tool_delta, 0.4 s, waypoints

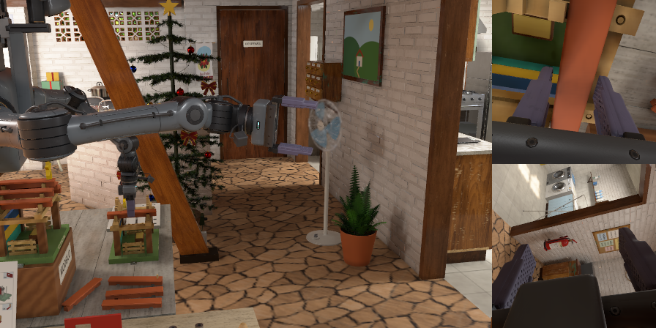R 134 194 1063, 96 10 -25, 7 -99 -13, 94. L -485 697 1950, 0 100 0, 17 0 -99, 46. Base. Camera 1692, 0 25 97, 100 1 0

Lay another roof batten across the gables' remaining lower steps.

R500500500 L486528458500500487500 B500500500
